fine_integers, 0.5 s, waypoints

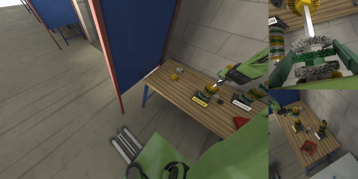R 809 48 319, 78 -5 -63, 6 100 0, 95. Base. Camera -6 244 801, 44 40 -81, 67 -74 0
80913,4818,31907,665,22499,-312,9520,0,0,0

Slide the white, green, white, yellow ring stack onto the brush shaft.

80899,4865,26886,651,22470,-309,8800,-6,-16,-1
